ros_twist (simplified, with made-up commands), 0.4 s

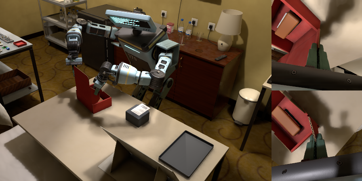R 584 -146 187, 20 32 -93, 83 -56 -1, 3. L 599 139 186, 18 -33 -93, 87 50 -1, 3. Base. Camera 1332 1288 1109, -57 -60 -56, -74 67 3

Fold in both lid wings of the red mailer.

right_twist: {linear: {x: -0.030, y: 0.039, z: -0.003}, angular: {x: 0.00, y: -0.08, z: -1.03}}
right_gripper: {position: 0.003}
left_twist: {linear: {x: -0.053, y: -0.028, z: -0.006}, angular: {x: 0.00, y: -0.08, z: 1.13}}
left_gripper: {position: 0.003}
cmd_vel: {linear: {x: 0.000, y: 0.000}, angular: {z: 0.000}}
